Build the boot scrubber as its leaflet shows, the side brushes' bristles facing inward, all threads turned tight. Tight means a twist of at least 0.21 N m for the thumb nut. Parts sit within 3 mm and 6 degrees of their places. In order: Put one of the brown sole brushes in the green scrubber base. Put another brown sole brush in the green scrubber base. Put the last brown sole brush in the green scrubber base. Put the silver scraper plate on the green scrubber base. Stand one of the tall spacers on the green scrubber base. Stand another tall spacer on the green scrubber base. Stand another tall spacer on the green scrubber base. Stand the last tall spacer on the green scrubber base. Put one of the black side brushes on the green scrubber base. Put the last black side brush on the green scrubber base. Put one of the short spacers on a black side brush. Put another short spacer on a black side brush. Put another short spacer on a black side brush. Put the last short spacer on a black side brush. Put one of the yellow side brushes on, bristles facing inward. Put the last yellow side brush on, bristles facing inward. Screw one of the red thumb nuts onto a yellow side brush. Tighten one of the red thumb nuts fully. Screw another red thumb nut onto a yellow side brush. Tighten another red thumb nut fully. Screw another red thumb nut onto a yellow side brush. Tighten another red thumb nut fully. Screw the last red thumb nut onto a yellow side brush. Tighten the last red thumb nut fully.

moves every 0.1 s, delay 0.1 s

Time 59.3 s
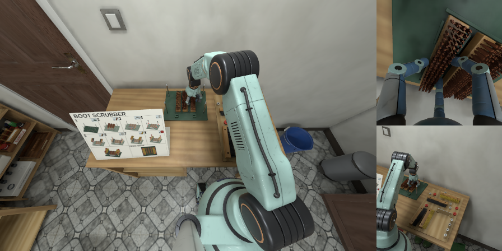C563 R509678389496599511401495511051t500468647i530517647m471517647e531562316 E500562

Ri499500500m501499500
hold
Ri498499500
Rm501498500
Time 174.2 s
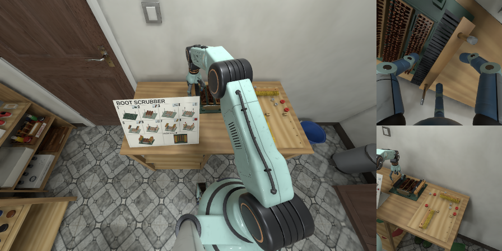C563 R511661398502600500400502496090t500447647i546527646m454527647e531570319 E500562

R520461501499505500500t500512500i489494500m510494500
R536475502500510500500t500512500i489494500m510494500
R547487502500513501500t500512500i490494500m510494500
R551497502500513501500t500512500i490494500m510494500
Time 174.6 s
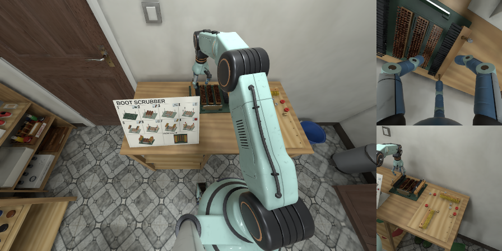C563 R522647398502600500400502506068t500459647i536521646m463521647e537560317 E500562

R551501503500513500500t500512500i490494500m510494500
R551501504500513500500t500511500i490494500m511494500
R552501503500514500500t500506500i496498500m505497500
R552501503500514500500t500503500i496498500m504497500
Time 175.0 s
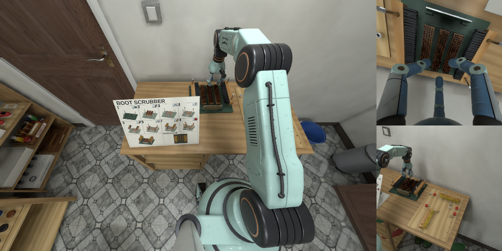C563 R545647400501600500404501526040t500473647i525514646m475514647e548557317 E500562

R551500503500513500500t500503499i497498499m504498499
R551501503500513500500t500507498i493495498m508496497
R551504503501514500500t500499500i499499500m501500500
R551508503500514499500t500498501
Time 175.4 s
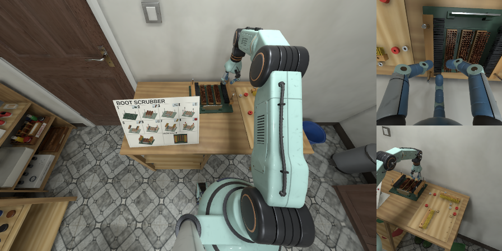C563 R568647401500600500411500546028t500479646i520511645m481511645e559559318 E500562

R549514503500513499500
R547521502500512500500
R542526502501511500500
R536531502501509500500
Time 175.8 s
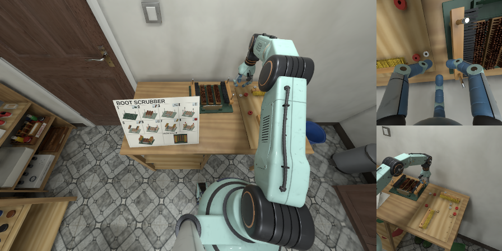C563 R589655402500600500422500562033t500475647i521512646m479513646e570567320 E500562

R525533502500506500500
R515532502500504500500
R507527501
R502522500
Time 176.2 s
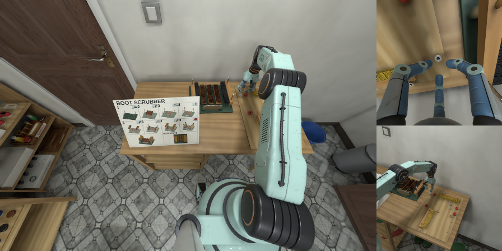C563 R599669402499600499428500569033t500475647i521512646m479513646e577579322 E500562

R500513500
hold
hold
hold
R500507501
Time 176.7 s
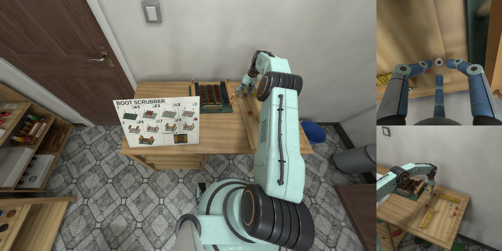C563 R599673402500600500428500569033t500475647i521512646m479513646e577583323 E500562

R501514501
R501517501
R501514501
R500512500
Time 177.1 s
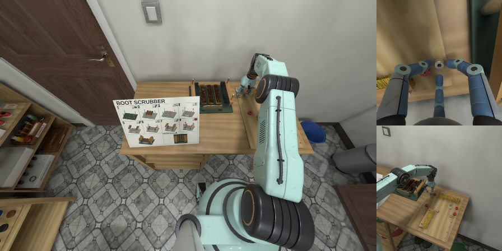C563 R599678403500600500428500569033t500475647i521512646m479513646e578587323 E500562

R500510500
R500506500
R500502500
hold
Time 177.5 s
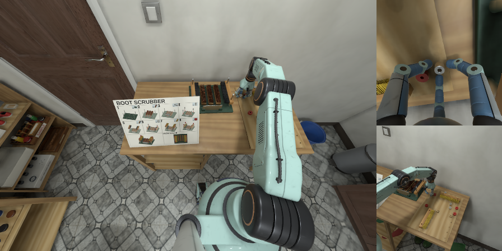C563 R599682403500600500428500569033t500475647i521512646m479513646e578590323 E500562

Rt500506500i497498501m504497500
hold
Rt500506500i496498500m504497500
Rt500506500i495497500m504498500
Rt500506500i495497500m504498500
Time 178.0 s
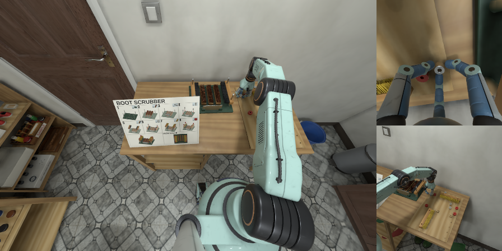C563 R599682403500600500428500569024t500481647i519510647m482510647e578590324 E500562

Rt500506500i495497500m504498500
Rt500502499i498499499m502499499
Rt500504497i494497496m506496497
Rt500507496i490495495m509495495
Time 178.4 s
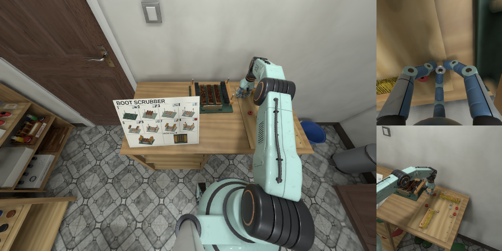C563 R599682403500600500428500569018t500485647i516509647m485509647e578590324 E500562

Ri491495495
hold
hold
R500488500i492495496
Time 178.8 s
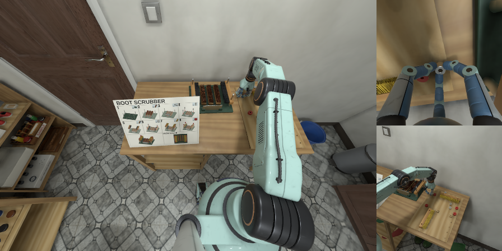C563 R599682403500600500428500569016t500486646i515508646m485508646e578590324 E500562

R500476500
R498469500
R494467501
R486464503
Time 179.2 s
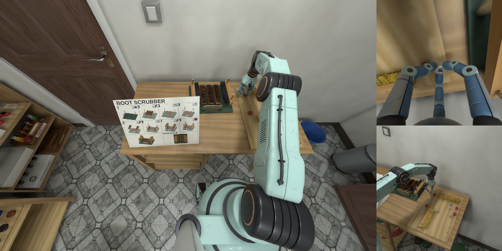C563 R599672403500600500428500569016t500486646i515508646m485508646e577584323 E500562

R479462504
R472465506
R467469507
R470477507
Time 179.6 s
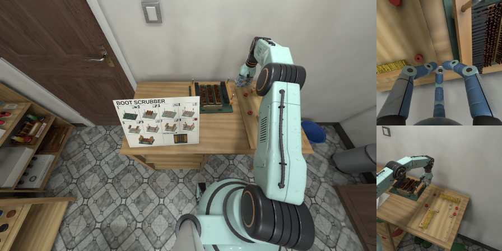C563 R588656405500600500427500569016t500486646i515508646m485508646e572575322 E500562

R476485506
R481491504
R479492504500500500500
R470490506501501500500
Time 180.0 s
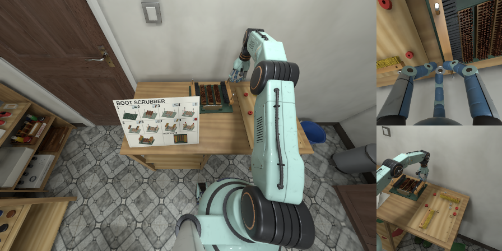C563 R578650407500600500428500569016t500486646i515508646m485508646e566573322 E500562

R460488509502500500500
R455489510502500500500
R452491510503500501500
R452491511503500501500
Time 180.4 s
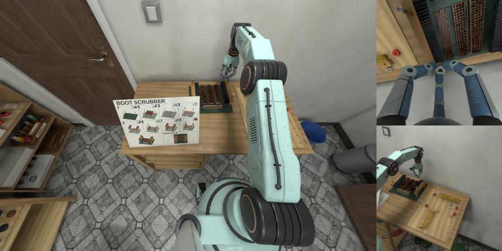C563 R560645411500600503428498569016t500486646i515508646m485508646e558573323 E500562

R454490510503500501500
R465494507503500501500
R476496505
R488497503
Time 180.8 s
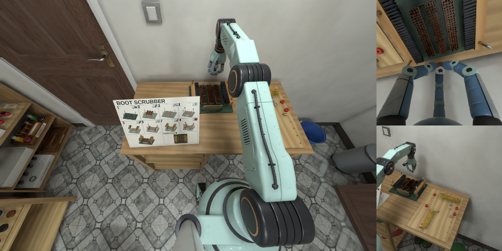C563 R543642415499600507428495569016t500486646i515508646m485509646e549576324 E500562

hold
hold
hold
R500500500 B500502500
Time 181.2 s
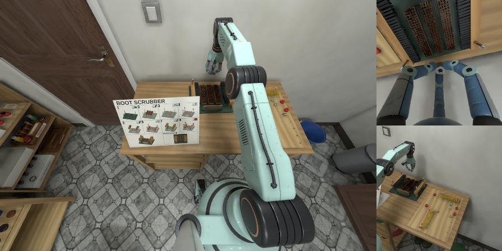C563 R541641416499600507428494569016t500486646i515508646m485509646e547578325 E500562

B500507500
B500514500
B500521501
B500526501
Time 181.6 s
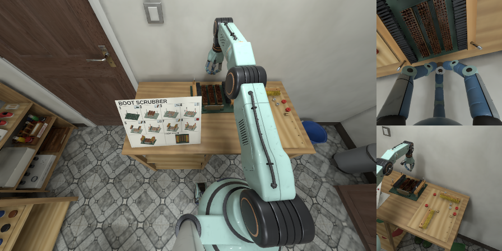C563 R540641416499600507428494569016t500486646i515508646m485509646e548578325 E500562

B500530501
B501532501
B501533501
B500531500
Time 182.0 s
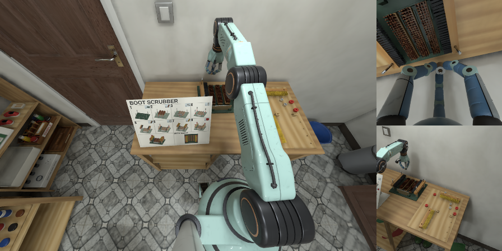C563 R541641416499600507428494569016t500486646i515508646m485509646e549578325 E500562

Ri492496496 B500528500
B500522501
B500516501
B500509500
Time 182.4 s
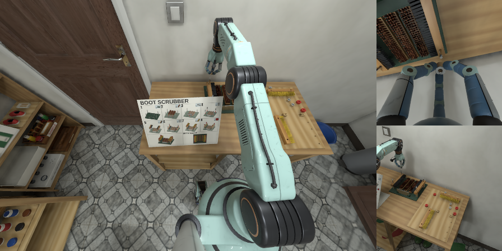C563 R541641416499600507428494569016t500486646i515508646m485509646e549578325 E500562

hold
hold
hold
hold
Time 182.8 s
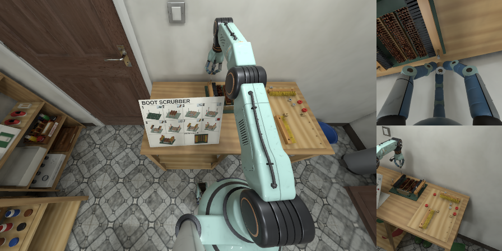C563 R541641416499600507428494569016t500486646i515509646m485509646e547578325 E500562

hold
R500500501
R502500501
hold
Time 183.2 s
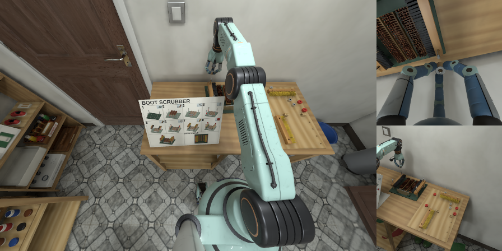C563 R541641416499600507428494569016t500486646i515509646m485509646e548579325 E500562

hold
R499500500500501499500
hold
R500500500500500500500
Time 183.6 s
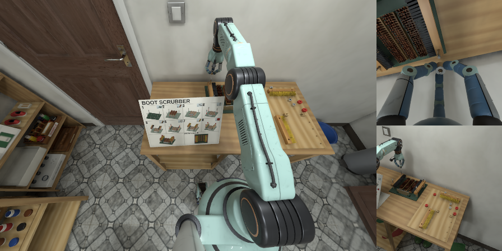C563 R541641416500600507428495570016t500486646i515509646m485509646e547580325 E500562

hold
hold
R501509499
R502517499499500500500
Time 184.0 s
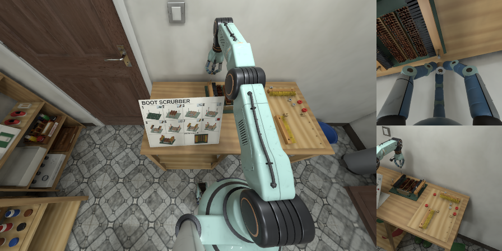C563 R541642416500600507428495569016t500486646i515509646m485509646e547580325 E500562

R502518499
R501515500499500500500
R500511500
R500509500
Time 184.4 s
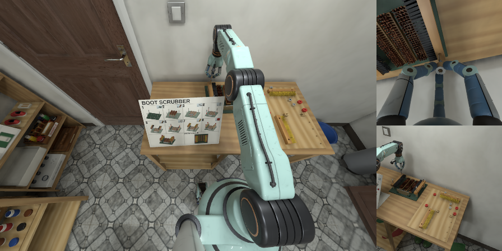C563 R542649416500600506428496569016t500486646i515509646m485509646e548582325 E500562

R500506500
R500506500
hold
R500501500
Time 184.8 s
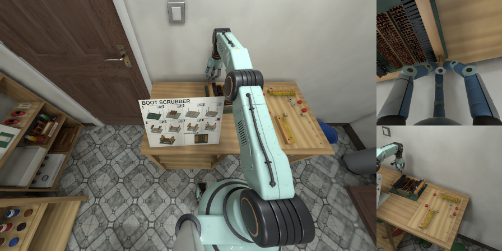C563 R542652416500600506428496569016t500486646i515509646m485509646e548583325 E500562

hold
hold
R500509500m509495495
R500518500
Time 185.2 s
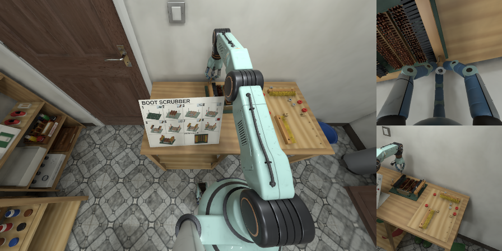C563 R542652416500600506428496569016t500486646i515509646m485509646e548583325 E500562

R500523500
R500522500
R500518500
R500511500
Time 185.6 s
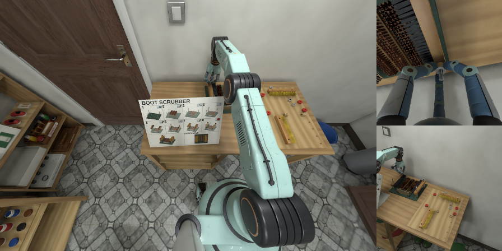C563 R542662416500600506428496569016t500486646i515509646m485509646e548586326 E500562

hold
R500501500
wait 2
Rt500504498i494497498m507496497
Rt500501499i498499499m502499499
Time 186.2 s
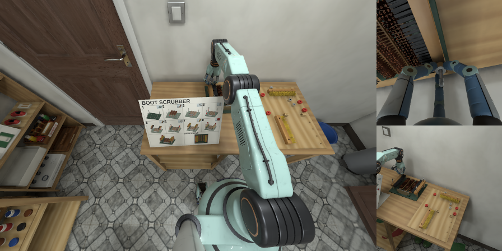C563 R542664416500600506428496569016t500486646i515509646m485509646e548588326 E500562

Rt500499500i501500500m499501500
Rt500497500i503502500m497502500
Rt500495500i504502500m496502500
Rt500491500i506504500m493504500
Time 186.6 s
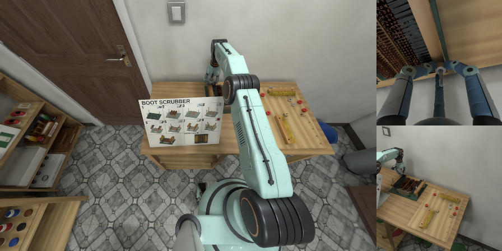C563 R542664416500600506428496569020t500485646i517510647m483510646e548588326 E500562

Ri504502500m496502500
Ri502501500
hold
hold
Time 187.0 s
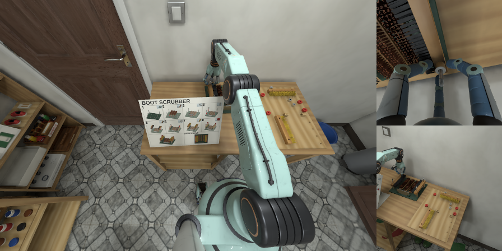C563 R542664416500600506428496569033t500476646i521513647m478513646e548588326 E500562

R500487500
R501474499
R508464494
R517462488t500499500
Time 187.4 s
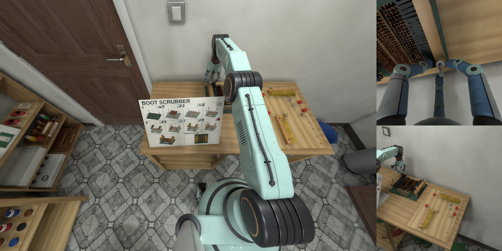C563 R542656415500600506428496569033t500476646i521513647m478513646e548584326 E500562

R528473480499499500500
R538489472
R542498470498499500500
R543499469
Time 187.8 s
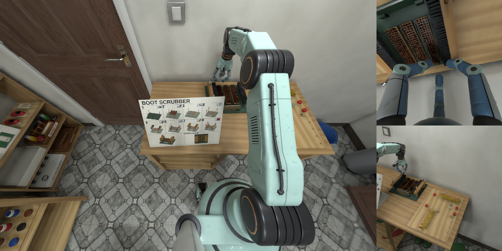C563 R556647405499600505428496569034t500475646i521513647m478513646e554562319 E500562

R543500470499499499500
R542500470499499499500
R543501470498499499500
R543501470498499500500
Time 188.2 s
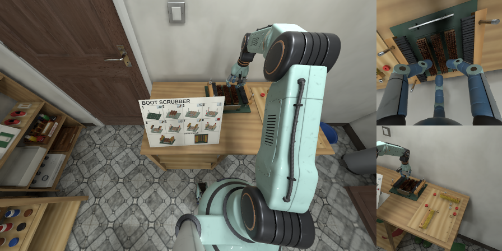C563 R575647392500600504426497568034t500475646i521513647m478513646e563549312 E500562

R542501470498499500500
R542501470
R543502470498499499500
R543503470
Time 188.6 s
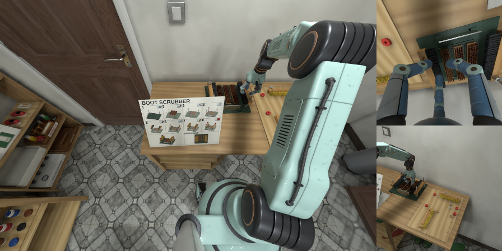C563 R594647378500600502426498567034t500475646i521513647m478513646e571542305 E500562

R541507471
R539511472499499500500
R530511479
R519509486499500499500
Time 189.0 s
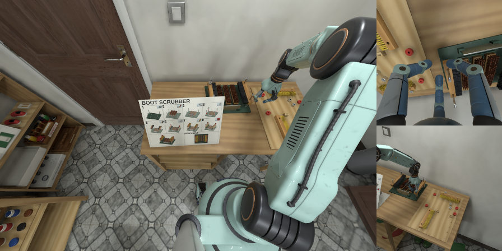C563 R611651366499600501425499566034t500475646i521513647m478513646e580539300 E500562

R509505494499500499500
R503502498
hold
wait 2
B500497500
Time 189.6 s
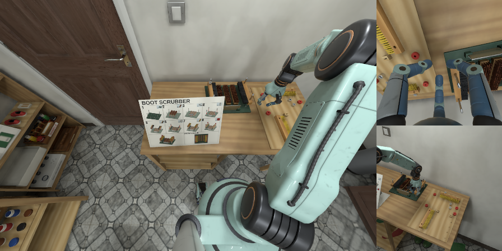C563 R615653363500600500425500566034t500475646i521513647m478513646e582540300 E500562

B500494500
B500490500
B500486500
B500482500
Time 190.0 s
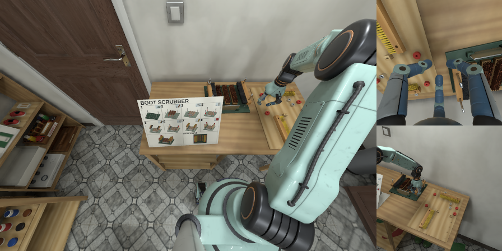C563 R615653363500600500425500566034t500475646i521513647m478513646e583540300 E500562

B500478499
B500475499
B500472500
B500469500
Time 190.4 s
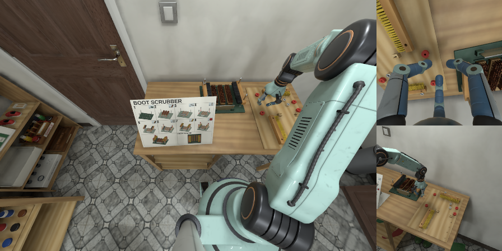C563 R615653363500600500425500566034t500475646i521513647m478513646e583540300 E500562

R500500500 B500467500
B500466499
B500464499
B500463500
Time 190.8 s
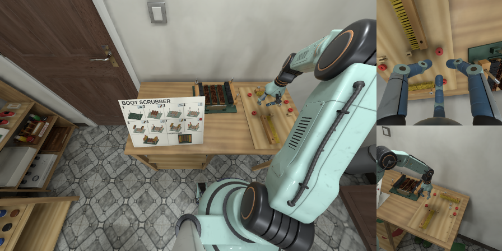C563 R615653363500600500425500566034t500475646i521513647m478513646e583540300 E500562

B500463500
B499462499
B499463499
B500463500
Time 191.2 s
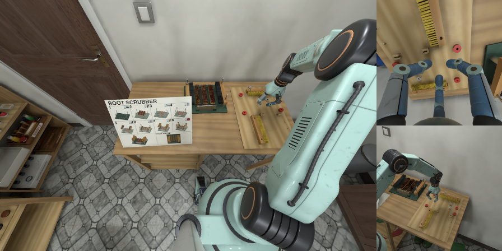C563 R615653363500600500425500566034t500475646i521513647m478513646e582540299 E500562

B500465500
B500467499
B500470499
B500472500
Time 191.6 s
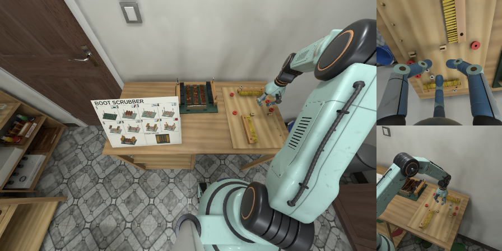C563 R614653363500600500425500566034t500475646i521513647m478513646e582540299 E500562

B500475500
B500478500
B500481500
B500485500
